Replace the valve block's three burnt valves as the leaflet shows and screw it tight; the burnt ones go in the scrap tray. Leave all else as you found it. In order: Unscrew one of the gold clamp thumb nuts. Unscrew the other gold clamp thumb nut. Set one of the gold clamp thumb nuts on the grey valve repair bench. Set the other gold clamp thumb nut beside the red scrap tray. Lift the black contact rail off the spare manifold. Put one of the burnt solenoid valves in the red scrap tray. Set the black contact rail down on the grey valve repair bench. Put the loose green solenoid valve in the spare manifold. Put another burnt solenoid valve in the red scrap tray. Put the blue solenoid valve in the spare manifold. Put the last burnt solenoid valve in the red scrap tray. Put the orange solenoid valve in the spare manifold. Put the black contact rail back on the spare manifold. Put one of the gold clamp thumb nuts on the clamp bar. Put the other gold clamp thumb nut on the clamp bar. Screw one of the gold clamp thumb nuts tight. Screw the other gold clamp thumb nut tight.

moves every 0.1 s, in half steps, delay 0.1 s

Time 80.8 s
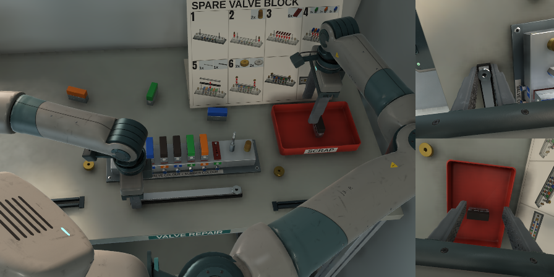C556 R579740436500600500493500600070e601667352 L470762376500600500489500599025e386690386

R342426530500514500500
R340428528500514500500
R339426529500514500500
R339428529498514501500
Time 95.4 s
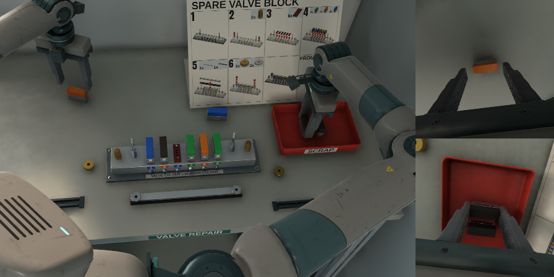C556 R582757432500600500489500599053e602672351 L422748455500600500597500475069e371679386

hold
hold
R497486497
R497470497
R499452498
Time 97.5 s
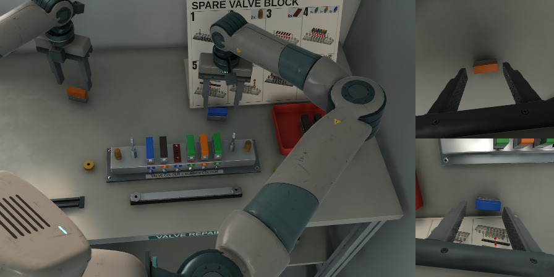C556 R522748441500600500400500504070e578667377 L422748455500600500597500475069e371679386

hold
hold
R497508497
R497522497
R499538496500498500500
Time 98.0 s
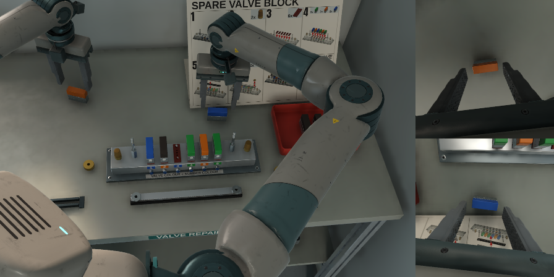C556 R521749441500600500400500502070e577667378 L422748455500600500597500475069e371679386

R499548496
R498546494
R497534497
R497518497
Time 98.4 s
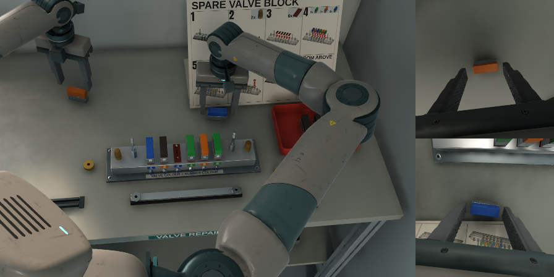C556 R521756441500600500400500501070e577671378 L422748455500600500597500475069e371679386

hold
hold
hold
R500498497502500499474
hold
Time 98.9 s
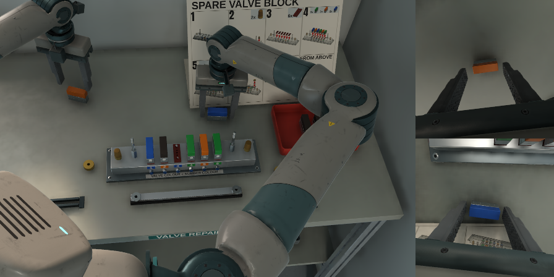C556 R520758441500600500400500501070e577672379 L422748455500600500597500475069e371679386

hold
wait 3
R497496497
R497486497
R496474495e494486505
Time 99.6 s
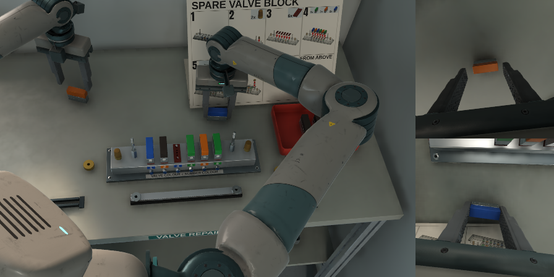C556 R521758441500600500400500501053e577672378 L422748455500600500597500475069e371679386

R490450488500512500500e497474500
R481428474500528500500e500464497 Le508500501
R462414449498556501500e503462495
R446406428498580501500e505452490
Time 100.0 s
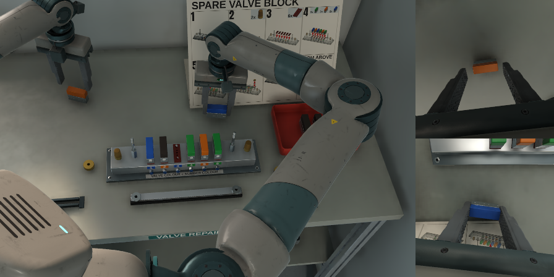C556 R519753439500600500400500507053e577669378 L422748455500600500597500475069e371679386

R434408409498600501500
R430412402498608501500
R427424399498612501500
R427442399498612501500
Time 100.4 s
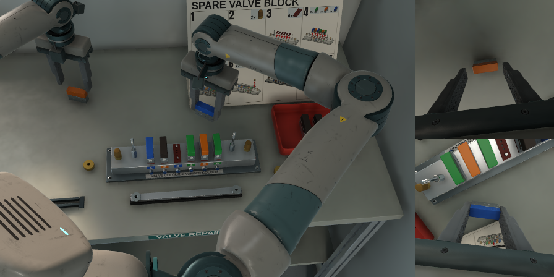C556 R511738427500600501415499553053e579661376 L422748455500600500597500475069e371679386

R427468399498610501500e482470510
R428500403498608501500e477482517
R440530417498592501500e476500521
R456558443498564501500e477520522
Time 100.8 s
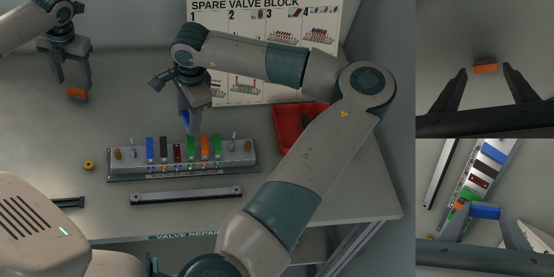C556 R499731411500600501461499592053e577655376 L422748455500600500597500475069e371679386

R477566467498534501500e487528516
R491558487498514501500
R496538493
hold
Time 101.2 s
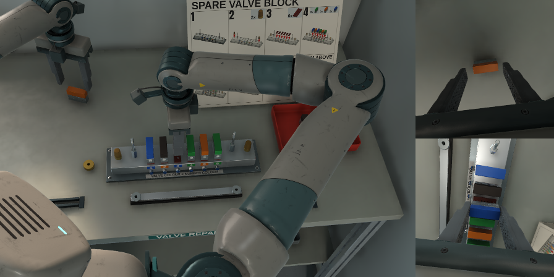C556 R494741404500600500489500599053e574658379 L422748455500600500597500475069e371679386

hold
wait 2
R499498498
R497500500
R497504500500502500500
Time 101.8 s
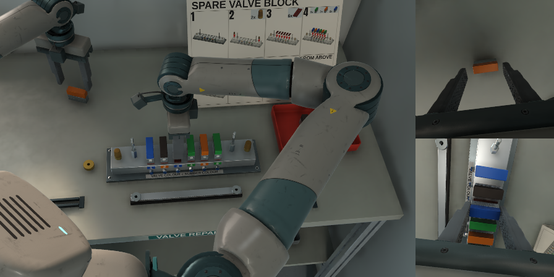C556 R494744404500600500489500599053e574660379 L422748455500600500597500475069e371679386

R497508500
R499512498
R499514498
R499514498
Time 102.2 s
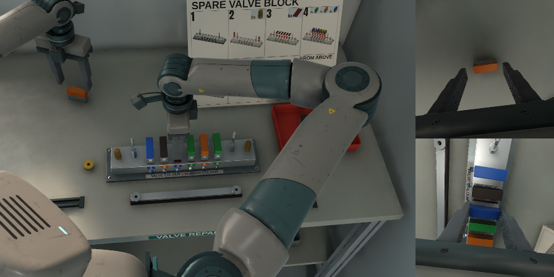C556 R494745404500600500490500599053e574660380 L422748455500600500597500475069e371679386

R497512497
hold
hold
hold
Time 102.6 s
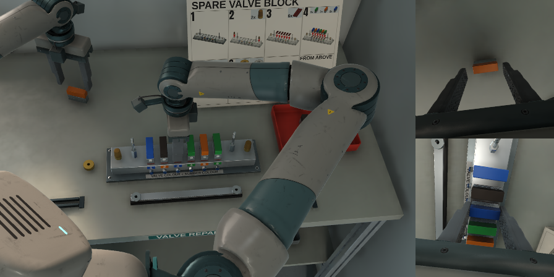C556 R494747404500600500490500599053e574662380 L422748455500600500597500475069e371679386

R499500498500500500517 L497510497
R499498498 L499524496
R499484498 L499540496
R499468498 L499550496
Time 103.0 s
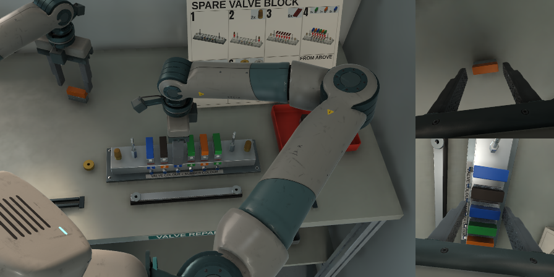C556 R494747404500600500490500599070e574662380 L422750455500600500597500475069e371680386

R497448497 L499546496
R493440495 L499534496
R476450494 L499520496
R458472494500498500500
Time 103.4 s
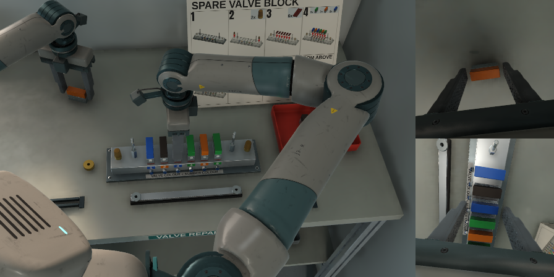C556 R494740404500600500490500599070e574659379 L422757454500600500597500475069e372684385

R449498493
R455518494e456504529
R469536495
R486546496
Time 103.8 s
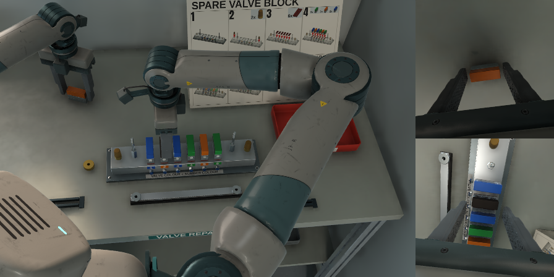C556 R487740404500600500489500599070e569657383 L422758454500600500597500475069e372685385

R495544497500500500500 L499496496
R497532497
R499518498
hold
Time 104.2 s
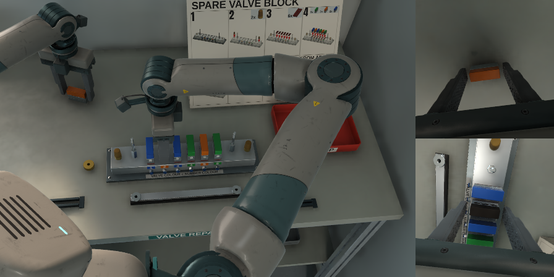C556 R486746403500600500489500599070e567661385 L422758454500600500597500475069e372685385

hold
hold
R499498498500500500474 L499498498500500500474
hold
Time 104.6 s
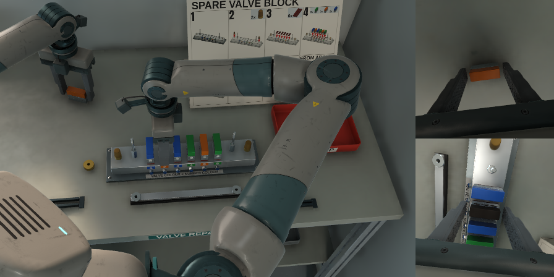C556 R486747403500600500489500599064e567661385 L422758454500600500597500475069e372685385

hold
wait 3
R497496497
R497488497
R497474497 L499496496
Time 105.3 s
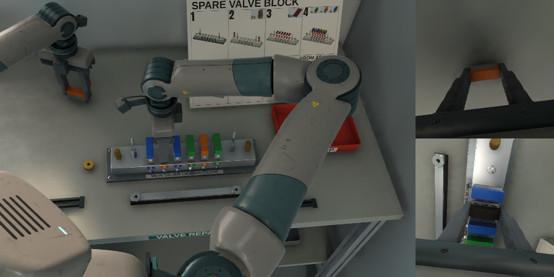C556 R486747403500600500489500599053e566661385 L422758454500600500597500475053e372685385

R499452498 L499490496
R502430499 L502478493500496500500
R513412502e513454484 L517458483500484500500e503476503
R531404505e525452474 L537440466500466500500e503466503
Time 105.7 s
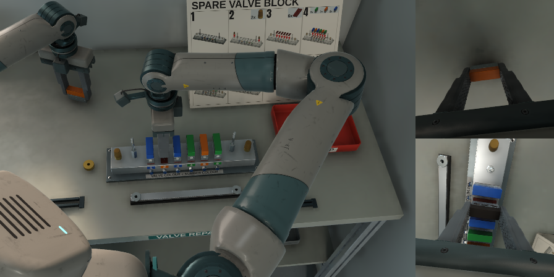C556 R486740404500600500489500599053e567658384 L422756454500600500597500476053e372685385

R561412516e543462461 L567430443500442500500
R589424524e564480448 L590428424500420500500
R612446533e573494441 L608428411500406500500
R625466538e577510437 L614430403499400498500
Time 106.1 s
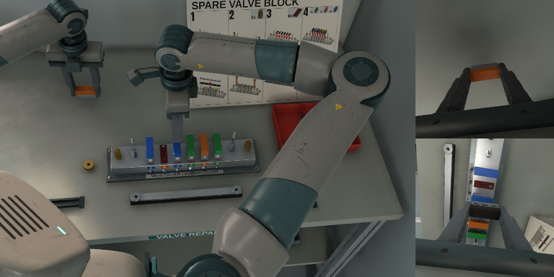C556 R496726407500600500489500599053e574652378 L433746445500600501600500508053e371679386

R632484540e573518438 L617428400499396498500
R634492541e566518439 L619430399499392498500
R637496541 L620430398497390500500
R640506541 L622440396497390500500
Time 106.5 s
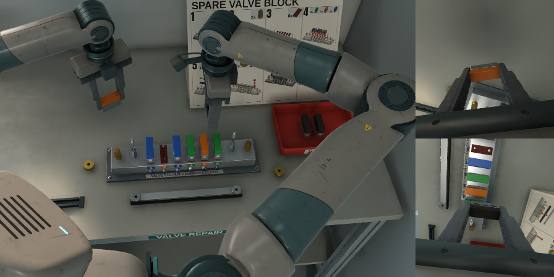C556 R517723414499600499489501599053e586654367 L452735430500600501579500562053e377673387

R640516541 L623450395499390498500
R645540544 L622470396500390500500
R651562548 L619492399500392500500e592490498
R655582547e531542463 L601522415499408498500e584510500
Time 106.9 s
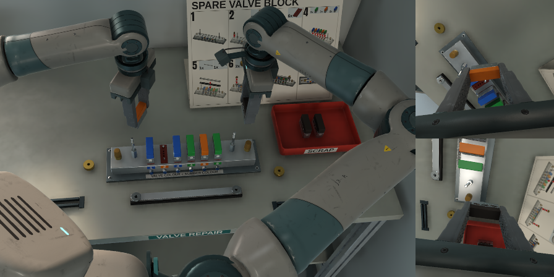C556 R540727421499600499489501599053e595658358 L472728414500600501529499596053e390669388

R658594547e525540471 L576552435499430498500e563528497
R640600541e517538480 L544568460499456498500
R616600535e508536494 L520572478
R580592524 L505560490
